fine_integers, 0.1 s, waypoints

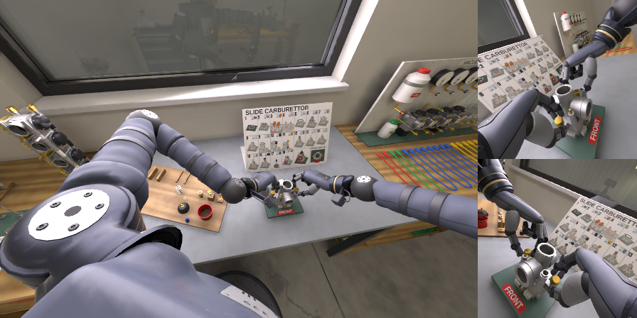R 517 26 86, -14 33 -93, 42 87 24, 18, tips 15 31 124, 24 63 125, 6 64 125, -10 41 56, -22 40 51. L 451 101 87, 22 -35 -91, -97 0 -24, 17, tips 17 -32 124, 24 -61 125, 6 -65 125, -10 -42 56, -22 -40 52. Base. Head 32 48. Camera 116 42 633, 56 36 -74, 54 -84 0
51676,2571,8615,-6008,-28335,-4360,1782,1538,3085,12390,2410,6300,12532,559,6436,12495,-966,4068,5647,-2218,4048,5145,45119,10079,8682,20734,-21618,6315,1654,1654,-3169,12384,2368,-6140,12480,616,-6505,12534,-981,-4196,5637,-2217,-4046,5196,0,0,0,5661,8383

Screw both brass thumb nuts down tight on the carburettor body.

51631,2639,8532,1632,-28329,-3278,1710,1462,3109,12322,2393,6286,12526,568,6402,12486,-995,4110,5715,-2131,4077,5196,45119,10079,8482,26639,-15961,6628,1603,1654,-3141,12385,2339,-6068,12460,617,-6380,12528,-1005,-4110,5776,-2120,-4079,5170,-4,1,4,5547,8383
